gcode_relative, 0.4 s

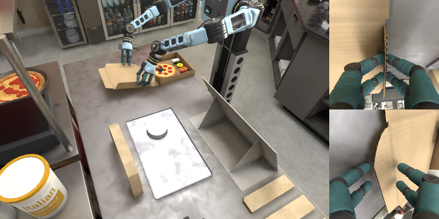R 654 -140 40, 39 61 -69, 2 74 67, 46, tips 19 -31 131, 19 31 131, -19 31 131, -19 -31 131. L 649 106 61, 57 6 -82, 1 100 8, 0, tips 19 7 129, 19 -5 130, -19 -4 128, -19 8 130. Base. Camera 945 963 811, -31 -60 -73, -89 46 0

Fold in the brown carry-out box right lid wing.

T1 G91 G1 X0.6 Y10.5 Z-0.3 A0.0 B0.0 C-0.2 S46.8
T2 G91 G1 X4.9 Y0.0 Z-9.3 A-0.2 B4.6 C-0.4 S0.4
